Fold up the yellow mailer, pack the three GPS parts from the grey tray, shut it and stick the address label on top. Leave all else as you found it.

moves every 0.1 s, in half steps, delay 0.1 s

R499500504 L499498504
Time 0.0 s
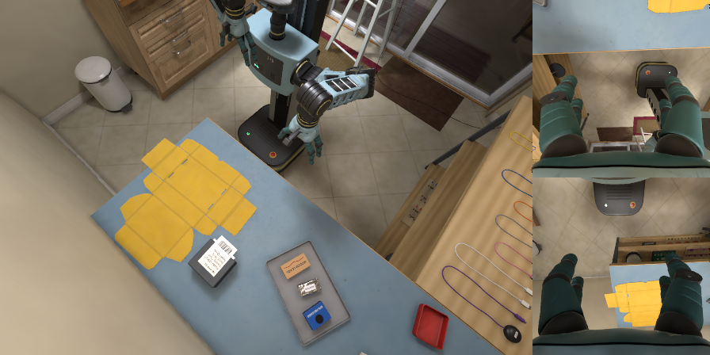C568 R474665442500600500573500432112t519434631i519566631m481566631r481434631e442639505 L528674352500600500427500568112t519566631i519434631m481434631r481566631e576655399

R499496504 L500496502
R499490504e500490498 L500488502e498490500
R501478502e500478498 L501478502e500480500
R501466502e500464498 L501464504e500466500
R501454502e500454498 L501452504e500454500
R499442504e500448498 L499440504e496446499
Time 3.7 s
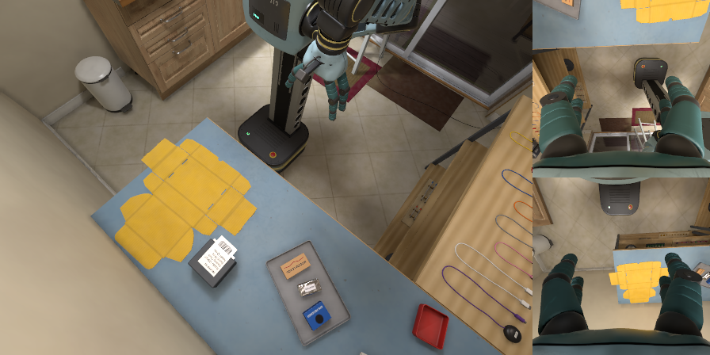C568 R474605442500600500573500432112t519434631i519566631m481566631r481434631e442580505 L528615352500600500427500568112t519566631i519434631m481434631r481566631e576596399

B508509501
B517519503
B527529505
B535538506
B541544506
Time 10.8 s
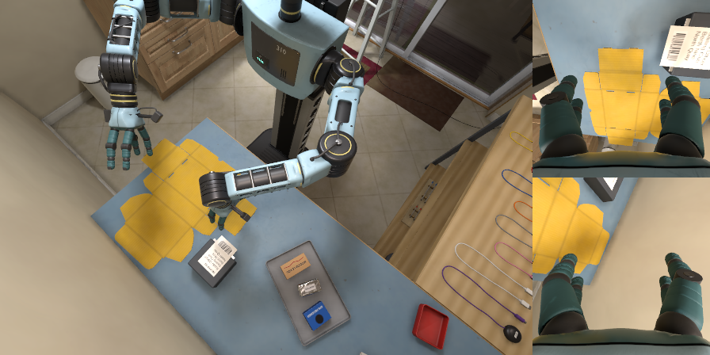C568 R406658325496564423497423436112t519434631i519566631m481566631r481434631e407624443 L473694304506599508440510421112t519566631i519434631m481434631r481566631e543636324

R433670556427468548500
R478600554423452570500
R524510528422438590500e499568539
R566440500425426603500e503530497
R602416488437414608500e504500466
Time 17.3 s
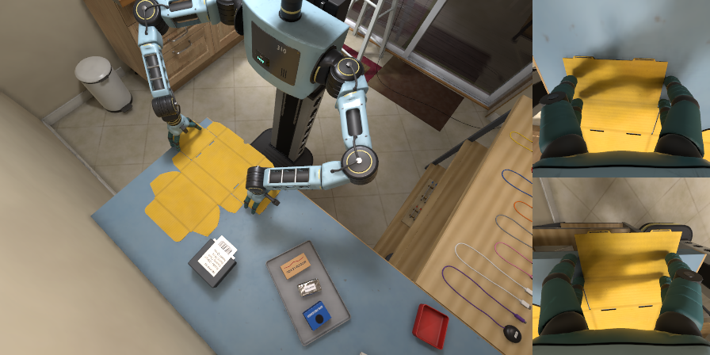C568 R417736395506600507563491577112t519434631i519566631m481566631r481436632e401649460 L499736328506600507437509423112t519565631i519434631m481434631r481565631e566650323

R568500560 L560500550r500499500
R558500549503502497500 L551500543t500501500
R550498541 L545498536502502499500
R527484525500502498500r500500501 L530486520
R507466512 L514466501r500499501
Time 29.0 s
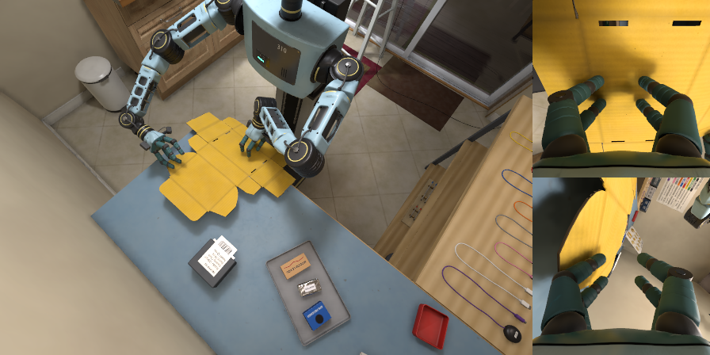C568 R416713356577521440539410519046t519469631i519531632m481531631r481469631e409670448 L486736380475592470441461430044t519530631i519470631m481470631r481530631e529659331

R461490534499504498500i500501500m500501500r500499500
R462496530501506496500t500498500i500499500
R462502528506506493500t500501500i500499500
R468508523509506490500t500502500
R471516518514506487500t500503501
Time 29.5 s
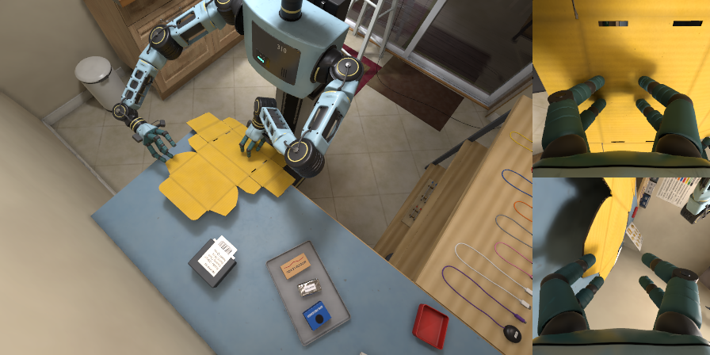C568 R408712362576519438537409517059t519460630i519534631m481534631r481466631e407669453 L486736380475592470441461430043t519530631i519471631m481470631r481530631e529659331

R474520514514506485500t500504501 Lm500501500
R477522511516506483500t500505501 Li500506499
R481518510514506487500
R491512504 Li500505500
L498504493498500501500
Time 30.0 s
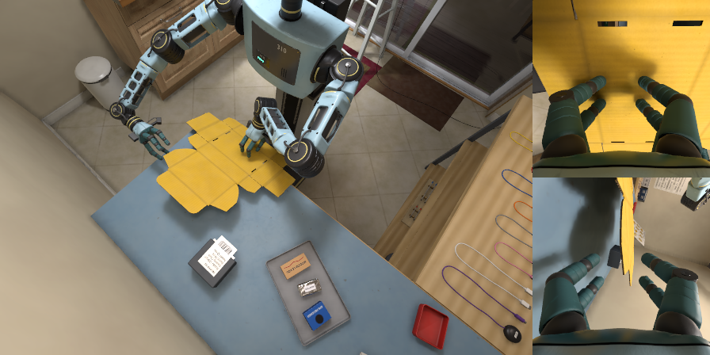C568 R402715365575518436529404507053t519465631i519534631m481534631r481466631e409671449 L486736380474592470440460430040t519530631i519474630m481469631r481530631e529659331

Li500501501m500502501
Lt500501501i500500501
Li500499501
R507498498t500507500i500493500m500493500r500507500 Li500498501
R524490485492496508500t500504499i500494499m500494499r500506499 L499506494t500502500i500497500m500503500
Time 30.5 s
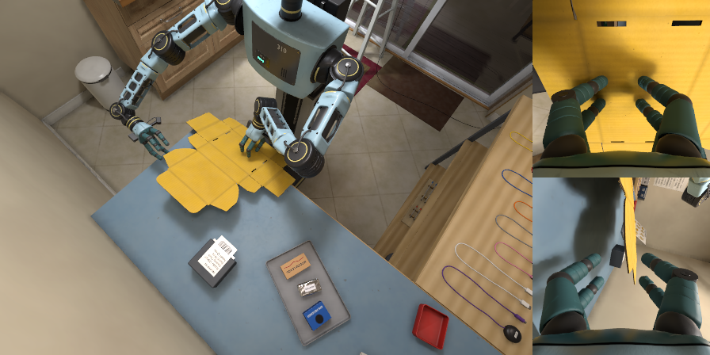C568 R402716365575518436527404505052t519466631i519534631m481534631r481466631e409671448 L486736380474592469440460430038t519529631i519475631m481469631r481530631e528659331

R546484472484490515500t500514497i500478495m500478495r500522495 Li500496500
R561486459484486517500t500505500i500495500m500495500r500505500
R568492451486486515500i500497501m500497501r500503501 Li500495500
R569502447493486511500t500505500i500493499m500493499r500507499 Lm500504500
R567508444498488508500t500515495i500478492m500478492r500522492 Lt500502501i500496501
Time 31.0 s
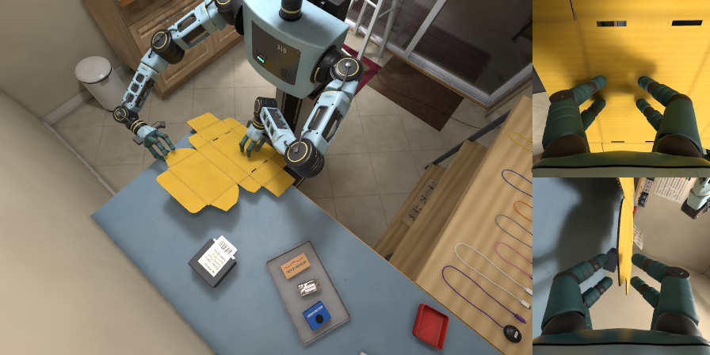C568 R410714360577519439534407514030t519476630i519522630m481522630r481478630e409671449 L486736380474591469440460431041t519530631i519472631m481469631r481530631e529659331

R559510453501490504500t500500501i500502501m500502501r500498501 Li500496501
R548510462m500508502
R530506478t500491503 Lt500503500m500504500
R517504488
Ri500503500 Lm500505500
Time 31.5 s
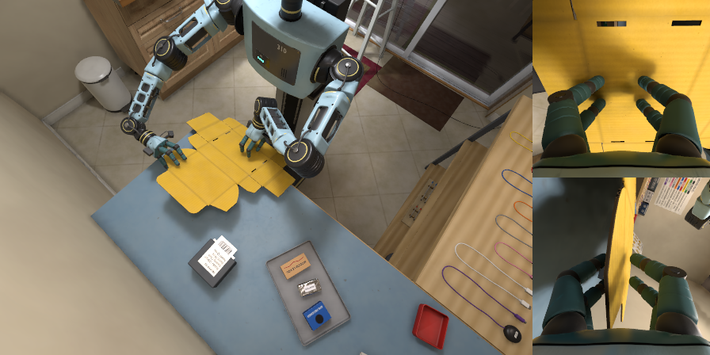C568 R420716352580521444536408517027t519477631i519521631m481521630r481479631e412672442 L486736380474591469440460431043t519530631i519470631m481469631r481530631e528659331

hold
hold
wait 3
R501498502 Lt500501500m500506499
hold
Li500496500r500499500
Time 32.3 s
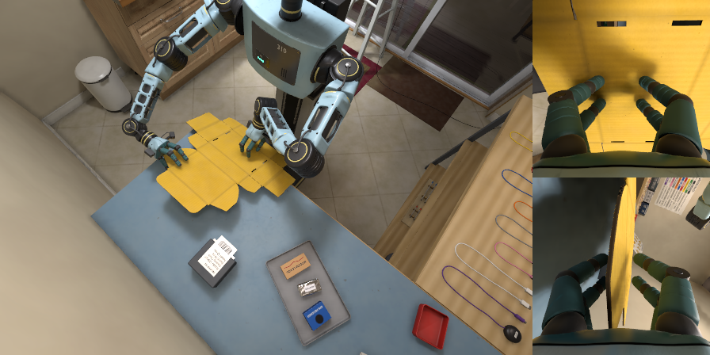C568 R421716351580521444536408517031t519476631i519524631m481524631r481476631e412672441 L486736380474591469440460431044t519531631i519470631m481470631r481530631e528659331

Lm500502500
Lm500497500
Li500497501
Rt500501500i500499500m500499500r500502500 Lm500495500
Rt500505500i500495500m500496500r500506500 Lt500500501m500495501r500501500
Li500498501
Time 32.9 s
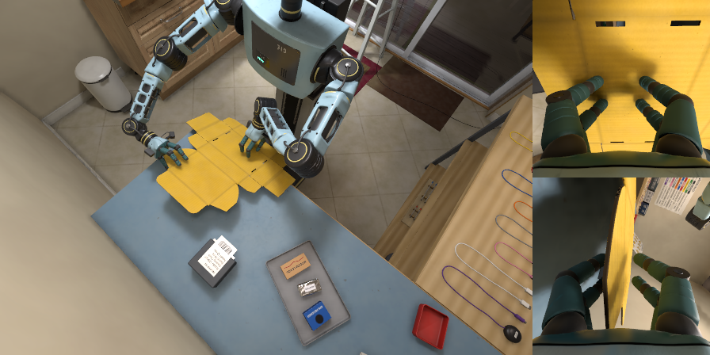C568 R421716351580521444536408517031t519476631i519524631m481523631r481477631e412672442 L486736380474591469441459431045t519531631i519469631m481472630r481529631e528659331

Rt500505500m500496500r500506500 Lm500496501
Rt500505500i500495500m500496500r500506500
Rt500505500i500495500m500496500r500506500 Li500499502m500496501
Rt500505500m500496500r500506500
Rt500505500i500495500m500496500r500506500
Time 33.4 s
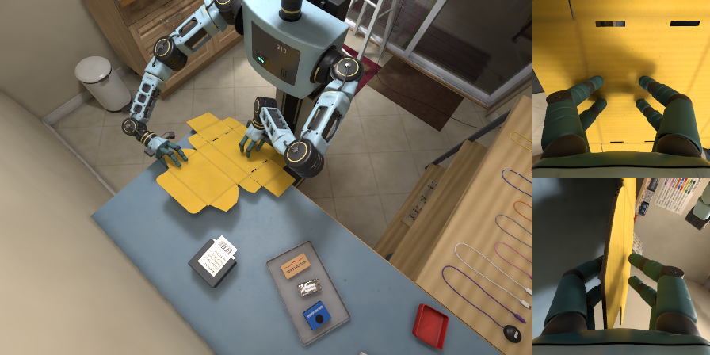C568 R421716351580521444536408517015t519485631i519516631m481517631r481486631e412672442 L486736380474591469441459431045t519531632i519469631m481470631r481530631e528659331

Rt500505500i500495500m500496500r500506500 Lt500499499
Rt500505500m500496500r500506500
Rt500505500i500495500m500496500r500506500
Rt500505500i500495500m500496500 Lm500499500
Rt500505500i500499500m500496501 Li500499500m500500501
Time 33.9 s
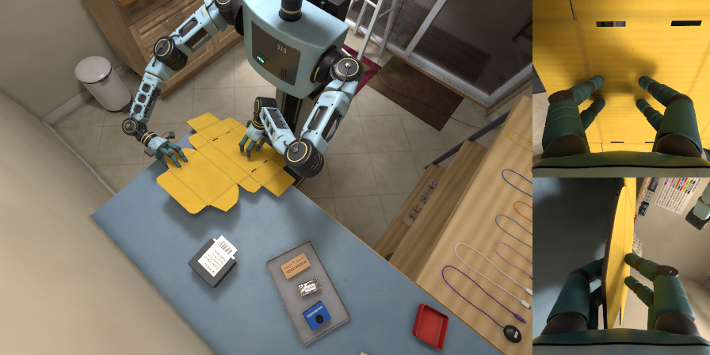C568 R421716351580521444536408517003t519492631i519511631m481512631r481493632e412672442 L486736380474592469441460430044t519530631i519470632m481468631r481530631e528659331

Rt500501500i500498499m500499500r500503499
Rt500508496i500485493m500487494r500516492 Lm500502500
Rt500518488i500469481m500472482r500531479
Rt500526481i500459468m500461469r500540465
Rm500463471r500539466 Lm500503499
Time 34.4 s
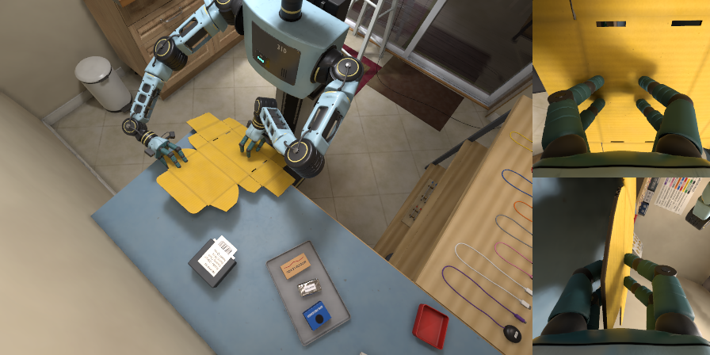C568 R421716351580521444536408517000t519496630i519509630m481509630r481496631e412672442 L486736380474591469440460430044t519530631i519470631m481468631r481530631e529659331

Rt500524483i500461469 Lt500500501
R500498502498500501500i500462470 L499506494500500500500
R503492505492500508500 L501508496505498495500r500500501
R504486507484500515500 L501510496513496489500
R508482510476500521500 L499510496521496482500m500500501
R509484513474500522500 L499512494523496481500r500499500
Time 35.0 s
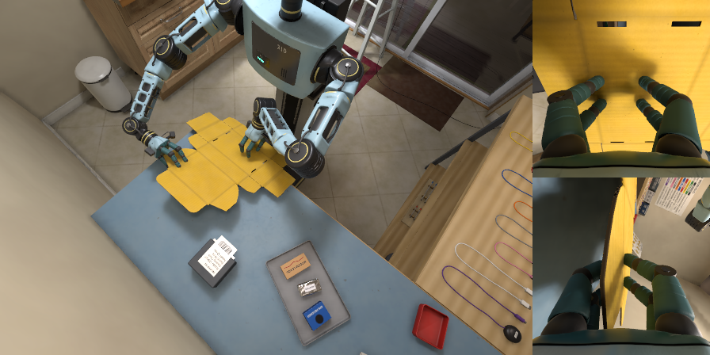C568 R421715351579521443538410520000t519496630i519509630m481508630r481496631e411672444 L486736380476593471440463429044t518531631i519470631m481471631r481531631e529659331

R513484515472500524500e481490545 L498512491526498479500m500499501
R515486516472500522500 L498514491526498479500
R518486519474500522500 L496514491526498479500m500498500
R521488522474500522500 L498516491526498479500t500498500
R523486524473498524500i500463472r500538467 L498516493526498479500
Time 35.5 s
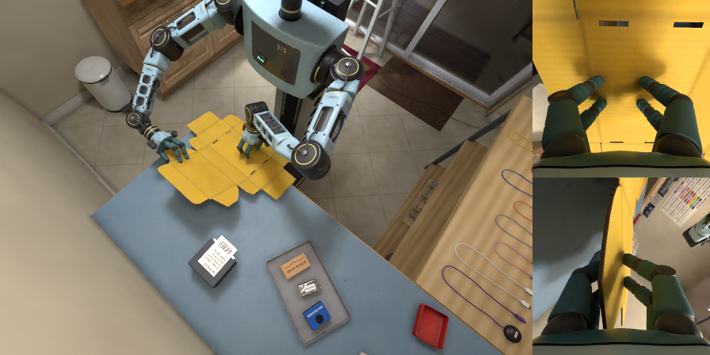C568 R423713354576522438552422536000t518495630i519508630m481508630r481496631e408670453 L485736379489598486437482424045t518531631i519470631m481471631r481531631e533656329

R526486527474498522500 L499516494523498481500r500499500
R528482529476498521500 L501516496521498482500
R531476534477500519500 L503516497518498486500
R537468542474500521500 L502516499517498488500t501499500i500501500
R545462550472498524500 L504516499515500489500
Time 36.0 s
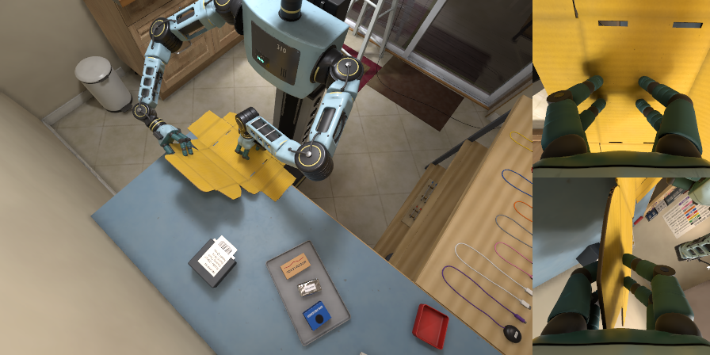C568 R427710359572522434562439548000t518495630i519507630m481508630r481496631e406670464 L484737379500600499436500423045t518530631i519469631m481469631r481529631e535656328

R554462558469498527500
R557468563466498529500i500465473 Lm500501500
R560476568466498529500 Li500501500r500502502
R563486569466498529500 Lt500501502
R565496571469498527500 Lr500503502
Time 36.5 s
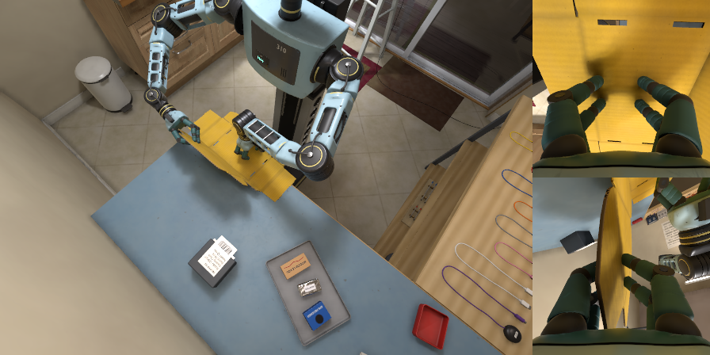C568 R436703370568519429572464560000t518494630i519506630m481509630r481497631e406667480 L484737379503600504436505423043t519529630i519469631m481469631r481528630e536656328

R563508571469498527500 Lt500502502r500504502
R555516563474498522500i500466474m500462471r500536469
R542522547482500516500t501527482i500465471r500536468 Lr500504502
R516520518497500505500
R494516490510500494500
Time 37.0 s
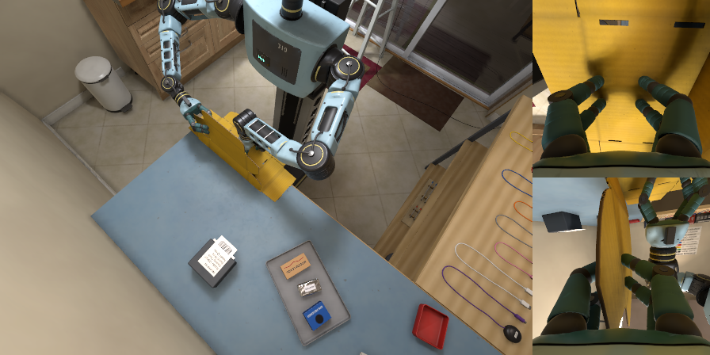C568 R447701383566515426575491565000t518494630i519506630m481510630r481498630e409664494 L485736379503600504436505423044t519530631i519470631m481470631r481529631e536656328

R470510464525500483500
R456506446533500475500 Lr500503501
R448510436538500472500
R446516433540500471500
R448520434540502471500 Lr500504501
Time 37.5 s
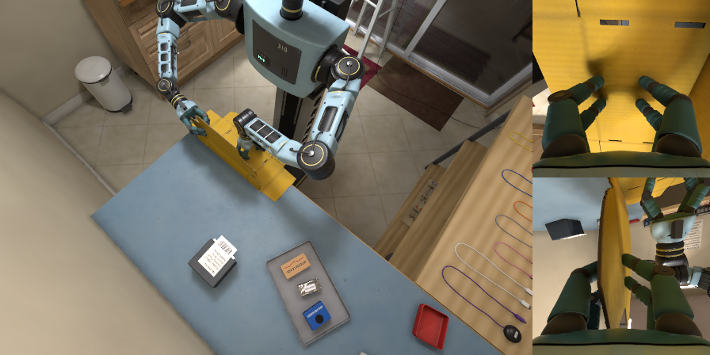C568 R442701378568517428573477564000t518494630i519506630m481510630r481498630e407666488 L485736379503600503436504423044t519530631i519470631m481470631r481529631e536656328

R450526436540502471500e485506420
R452532437540502471500 Lr500505501e498504501
R455536440538500472500
R462534445533500475500 Lt500502501r500506501
R472528456528500480500
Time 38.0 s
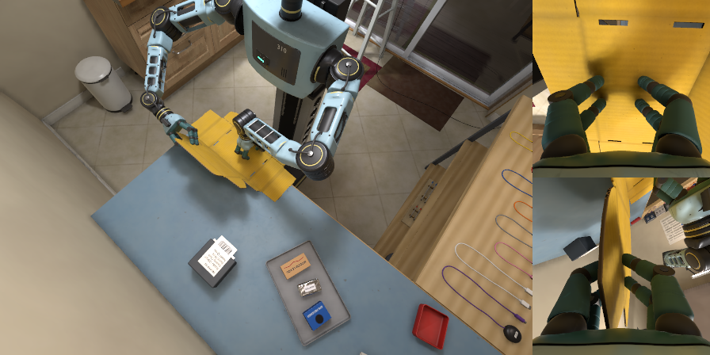C568 R432705365571520433566448554000t518494630i519507630m481509630r481497630e405668473 L484736379503600503436505423043t519529631i519470631m481470631r481528631e535656328

R482518471 Lr500507501
hold
Lt500502501
Lt500502501r500507502
hold
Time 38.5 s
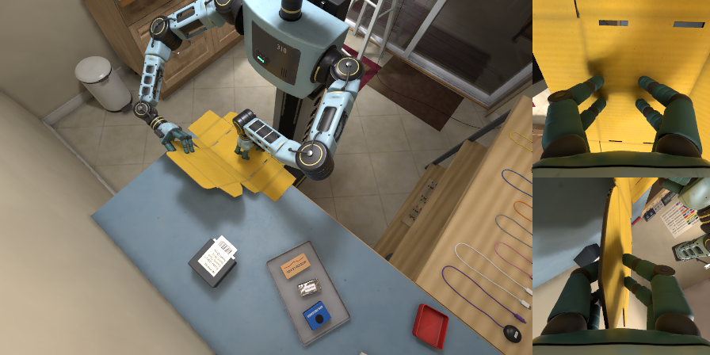C568 R428709360574521436560436548000t519495630i519507630m481509630r481497630e405669464 L484736379503600503436505423044t519530631i519470631m481470631r481530631e535655328

Rt500524484i500464472m500464474r500536469
R499502494502502500500t500512493i500481489m500481490r500520488
R498504493504500499500t500499500i500501500m500501500r500499500
R496506491507500496500t500498500i500502500m500502500r500498500
R495508488510500494500t500496500i500504500m500504500r500496500
R493510486510500492500t500488500i500512500m500512500r500484499
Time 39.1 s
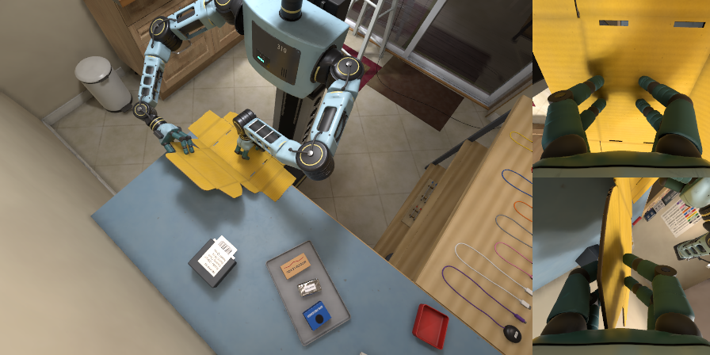C568 R427710360574522436559434546001t518492630i519509630m481511630r481494631e405669463 L484736379503600504436505423044t519530631i519470631m481470631r481530631e535655328

R493510488510500494500t500473500i500527500m500528500r500469499
R481506502507500496500t500467501i500532501m500533501r500464500
R464496522505500497500t500476500i500524500m500522500r500474500 Lr500507502
R444490542505502497500t500488500m500511500
R434484552t500496500
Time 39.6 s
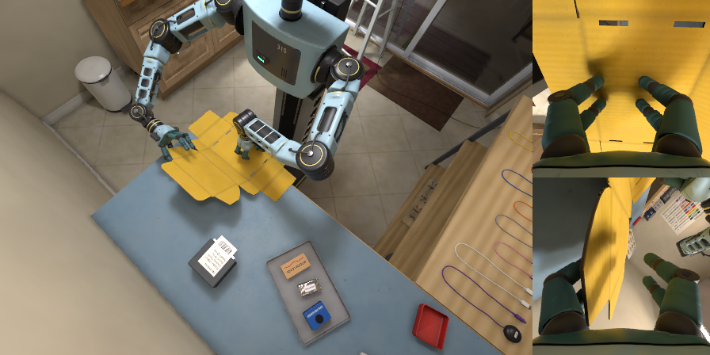C568 R423711360574522437557430543064t518459631i519540631m481541631r481460631e406669461 L484736379503600504436505423044t519530631i519470631m481470631r481530631e535655328

R429482555503500497500 Lr500508501
R429482557503498497500i500501500
R431482555502496499500
R438482553500494502500
R453476548492480515500 L506510499
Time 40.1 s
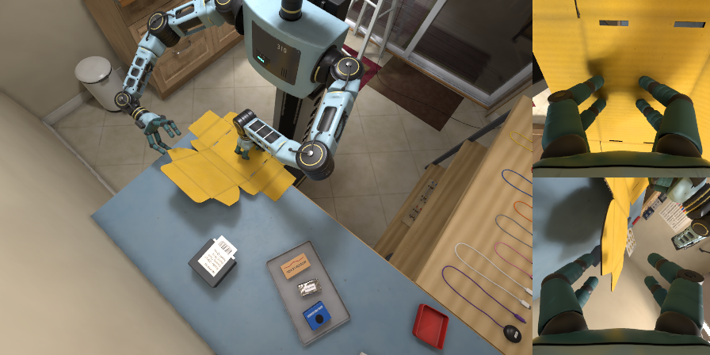C568 R409707371575522438556428541069t518457631i519543631m481543631r481457631e404666466 L485736379503600504436505423044t519530631i519470631m481470631r481530631e535655328

R474470541484460531500 L507494498
R493464535476440546500 L509478496
R507462529472430555500 L510462494t500500501
R516460527471426559500 L507448496t500499500r500499500
R521460526469424558500 L506438499500498502500r500495499
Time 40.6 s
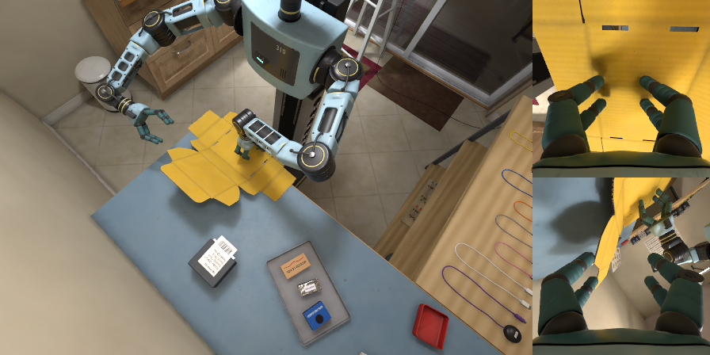C568 R405702379584535458554448566069t518457631i519543631m481543631r481457631e403662462 L485733378505600506436507423045t519532632i519470631m481470631r481537632e537654327

R523464522469424558500 L500444500490500508500t500499499r500494499
R527468515469424558500 L496458499480500516500
R534474504471424559500 L492478498472500522500
R543480494471424559500e499456471 L492492498467500527500
R551488484471424559500e500458465 L490500498466500529500r500499500
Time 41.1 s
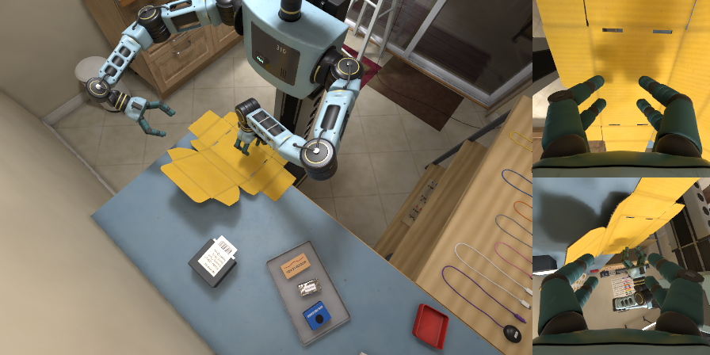C568 R409696383577563491526482595069t518457631i519543631m481543631r481457631e402654457 L484724378497600495437494423044t519530631i519470631m481470631r481531631e537649326

R560494472469424558500 L490504500464500530500
R567500463470426556500 L492506500469500527500
R573504456470426556500 L492506500472500524500
R575508453470426556500 L494504501482500516500
R578510451469426558500 L498502501489500510500
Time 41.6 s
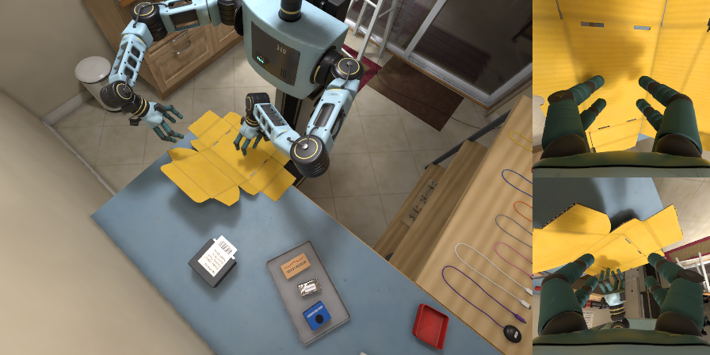C568 R420696377547588508477503597069t518457631i519543631m481543631r481457631e402646450 L482725377479594474440466427044t519530631i519470631m481470631r481530631e531649328

R578510451469426558500
R578510451467428558500 L502500500498500501500
R573510456471434551500
R562508464475444543500
R543506476482460531500
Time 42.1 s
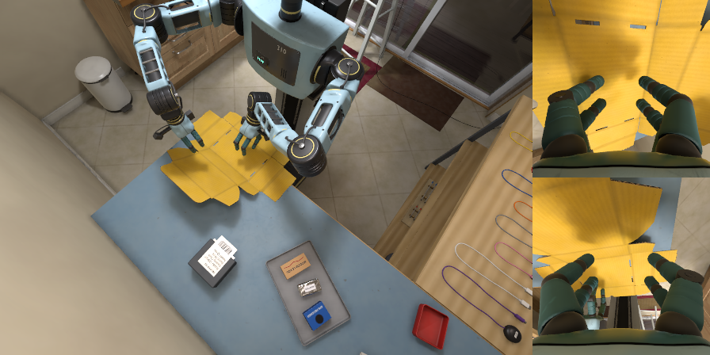C568 R434699367507600502432503573069t518457631i519543631m481543631r481457631e406642440 L481725376476593471441462428044t519530631i519470631m481470631r481530631e529650329

R526504488489476518500
hold
hold
hold
hold
hold
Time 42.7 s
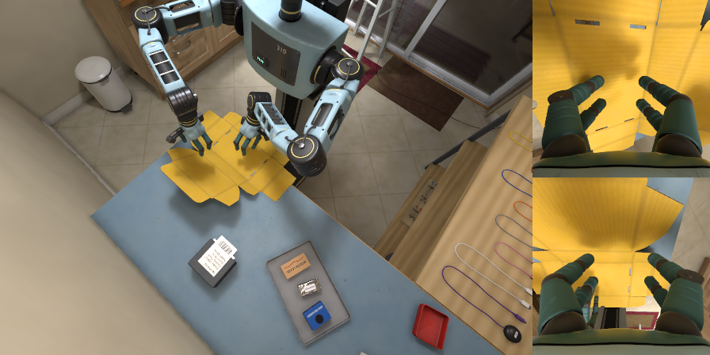C568 R438699365497600496422500563069t518457631i519543631m481543631r481457631e407641436 L481725376476593471441462428044t519530631i519470631m481470631r481530631e529650329

hold
L502500500e498494501
hold
hold
L502500500
R501498502
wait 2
B495501500
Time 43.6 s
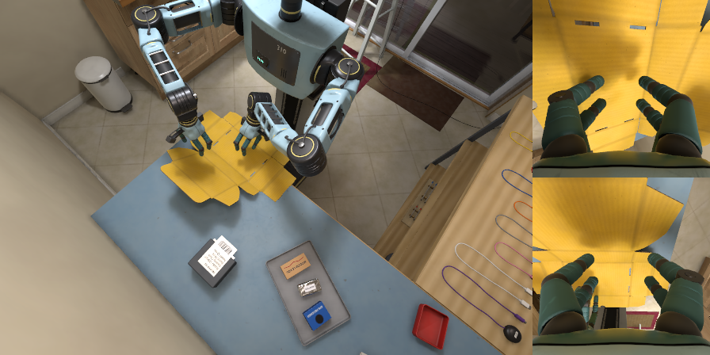C568 R438699365497600496422500563069t518457631i519543631m481543631r481457631e407641436 L482725376476593471441462428044t519530631i519470631m481470631r481530631e529649329

B483502500
B467504500
B453505501
B446507501
B447506500
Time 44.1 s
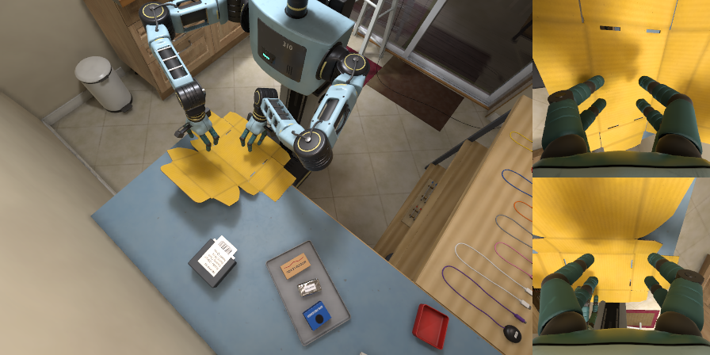C568 R446700372497600496422500563069t518457631i519543631m481543631r481457631e416640444 L490725384477593471441463428044t519530631i519470631m481470631r481530631e537649337

B455506500
B469504500
R491506494 B486502500
hold
hold
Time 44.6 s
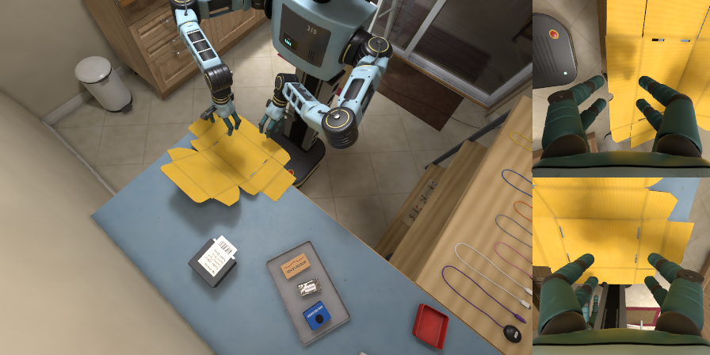C568 R462699386496600496422500563069t518457631i519543631m481543631r481457631e431641457 L506725398476592470441462428044t519530631i519470631m481470631r481530631e552649350

hold
hold
hold
hold
hold
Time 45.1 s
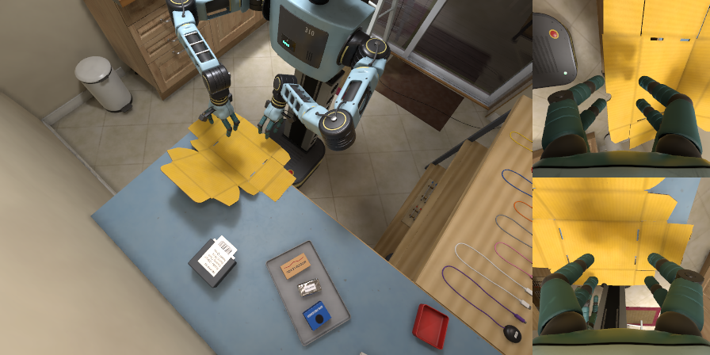C568 R461699386497600496422500563069t518457631i519543631m481543631r481457631e430641457 L504725397476593470441462428044t519530631i519470631m481470631r481530631e551649350

hold
R501522502 L503506503495500505500
R503548503 L507512506487502511500
R505586505500502500500 L510522509479502518500
R503612503 L510532511474502522500
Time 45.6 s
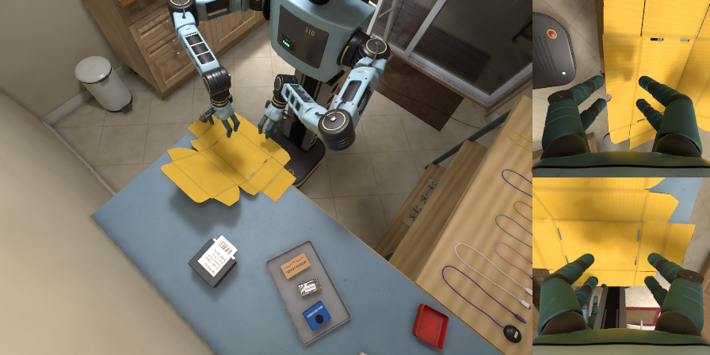C568 R461702386497600496422500563069t518457631i519543631m481543631r481457631e430642457 L505726397475591469442460429044t519530631i519470631m481470631r481530631e551650351

R503630503 L507546506476502521500
R503636505500502500500 L502558500482502516500
R505626505 L494560492489502510500
R503608503498502501500 L487556485e494520509
R503584503 L481540477
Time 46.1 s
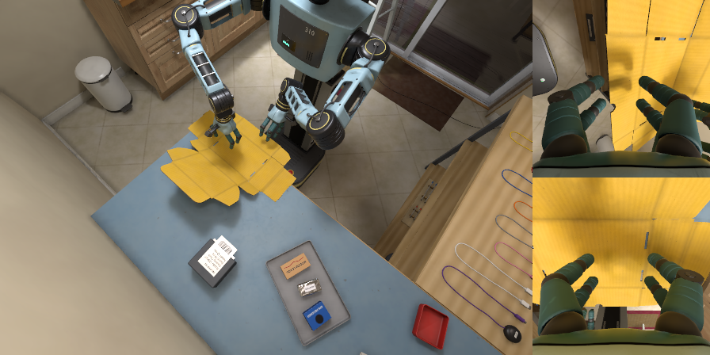C568 R461726386497600497423499564069t518457631i519543631m481543631r481457631e432653455 L505735397464582457447443437044t519530631i519470631m481470631r481530631e545657355

R503564503 L476520472
R501538502 L479492474502500499500
L484466482505500495500
L486448482511500490500
L481438477516500485500
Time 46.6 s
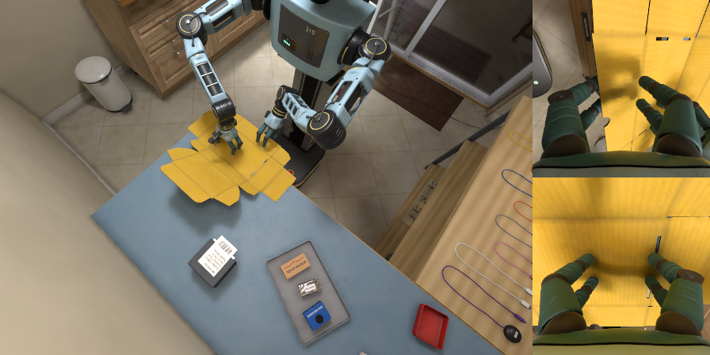C568 R461737386497600496424500564069t518457631i519543631m481543630r481458630e434658454 L501738393464582457447443437044t519530631i519470631m481470631r481530631e546656355

Rm500499501r500499501 L473436467523500481500
L463438458526500478500m500504500e542432471
L455448450530500477500i500505499
R501516504 L448460442530500477500i500506499m500506500
Rm500499502 L445476439528500478500i500507499m500507499
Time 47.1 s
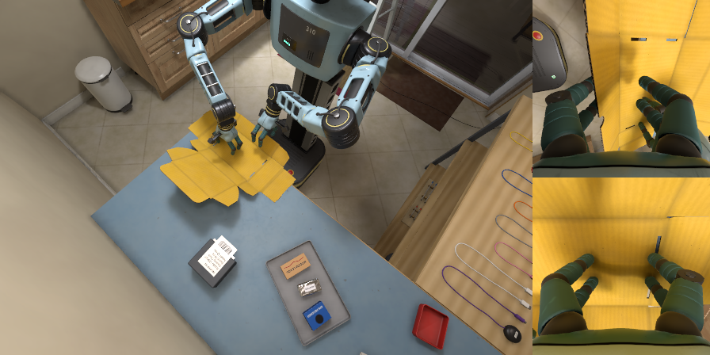C568 R461737386497600496424500565069t518457631i519543631m481543630r481457630e434658454 L497727387475592469440460430048t519530631i519466632m481466631r481530631e553645349

Rr500499502 L443490437526500479500i500508499m500508499
L447506440520500484500i500508499m500509499
Rr500498502 L455514450515500489500i500508499m500509499
R501518504 L477510476507500498500i500508499
Rr500498501 L501500502500500502500m500509499
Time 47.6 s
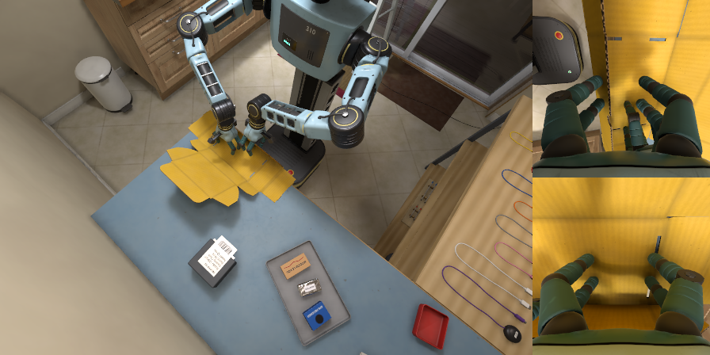C568 R461737386497600496424500565069t518457631i519543631m481543631r481458631e434658454 L487726376488598486436481425046t519530631i519468631m481468631r481530631e555643348

L525496531492500506500i500507499
L540502547489500510500
L541514549487500509500e498498500
L535524542489500510500i500501500m500502499
L522522526m500500499
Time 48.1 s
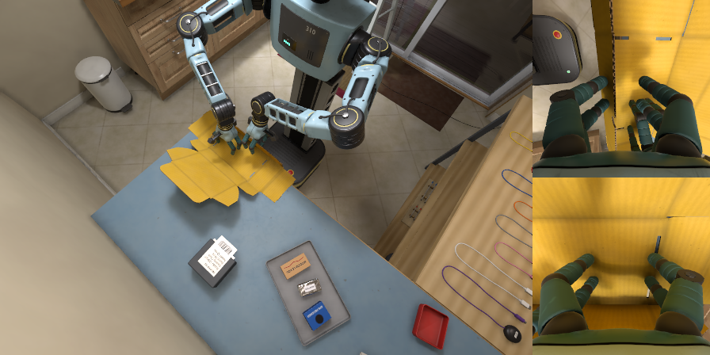C568 R461737386497600496424500565069t518457631i519543631m481543631r481458632e434658454 L491726381484597482437476426039t519530631i519475630m481475631r481530631e556644348

Rr500497500 Li500498501m500499500
Li500496501m500498501
Li500495501m500498501
Lm500497501
Li500498500
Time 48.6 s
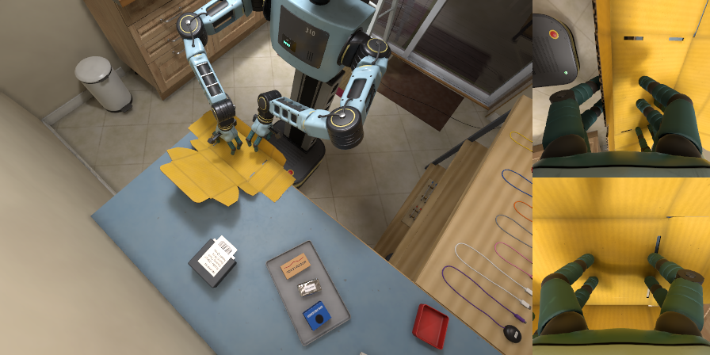C568 R461737386497600497424500565069t518457631i519543631m481543631r481457631e434658454 L494729384482596479438472427042t519530631i519472631m481473631r481530631e555644348

Lm500498500
hold
L498500500
hold
hold
L498500500
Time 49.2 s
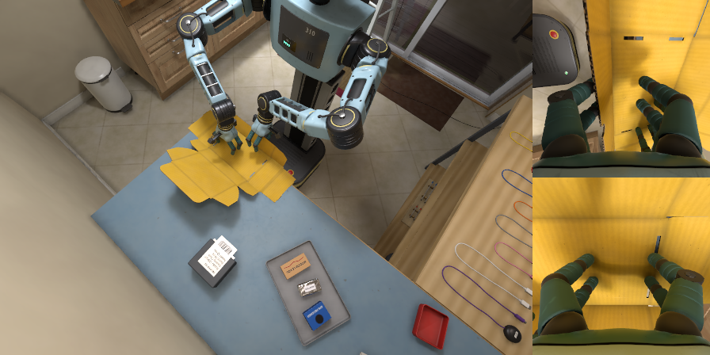C568 R461737386497600497424500565069t518457631i519543631m481543631r481457631e434658454 L494729384482596479438472427045t519530631i519470631m481469631r481530631e555644349

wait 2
Rt500512500i500488500m500488500r500511500 L501502502498498501500t500495500r500495500
Rr500512500 L503504503
Rt500511500i500489500 L507506506495500503500t500495500r500495500
Ri500495500r500512500 L508506508495500505500t500495500r500495500
Ri500497500r500512500 L512508511492500506500t500495500r500495500
Ri500499500m500499500r500502500 L512508511492500506500t500495500r500495500
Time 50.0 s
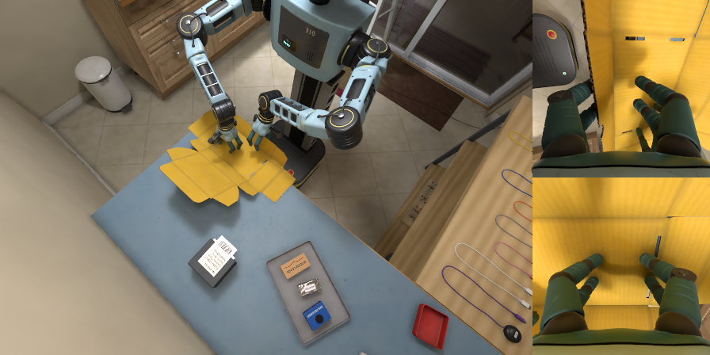C568 R461737386497600497424500565046t518469631i519532631m481543631r481458631e434658454 L494730384481595477438470427039t519525631i519470631m481469631r481525631e554645349

Rt500508498i500488497m500486499r500514499 L512508511492500506500t500495500r500495500
R501514504t500519495i500473491m500469495r500530495 L512508511492500506500t500495500r500495500
R501498504t500528490i500460482m500454487r500546487 L512508511492500506500t500495500r500495500
R499480504t500519493i500471487m500456488r500543488 L511508513492500506500t500495500r500495500
R500460500t500484504i500521506m500502502r500494503 L510508511494500507500t500495500r500495500
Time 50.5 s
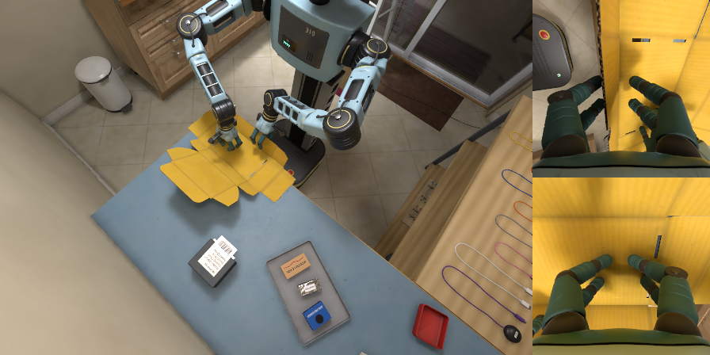C568 R461737386497600497424500565007t518486627i519509625m481527629r481477629e434658454 L496731386476593472440463429031t519517631i519470631m481470631r481518631e553647349

R500440502m500521507r500477508 L510506509495500505500t500495500r500495500
R493434504i500527509e487460511 L508504508t500495500r500495500
R481432510500502500500e486462515 Lt500495500r500495500
R456424510500518500500 Lt500495500r500495500
R437422513500538498500 Lt500495500r500495500
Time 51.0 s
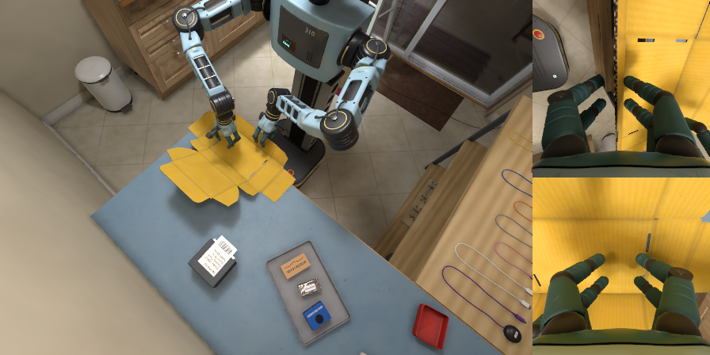C568 R460727386496600496424500565041t518471631i519528631m481528631r481472631e431653456 L498733388474591469441459430024t519510631i519470631m481470631r481511631e552648350

R423434510500560498500 Lt500496500r500495500
R421454510501576496500 Lt500497498i500504499m500504499r500496498
R423474504501586496500 Lt500490494i500519495m500519495r500484491
R425486502501590496500 Lt500481487i500534486m500534486r500472480
R428492501501592496500 L500502498t500475483i500542478m500542478r500465471
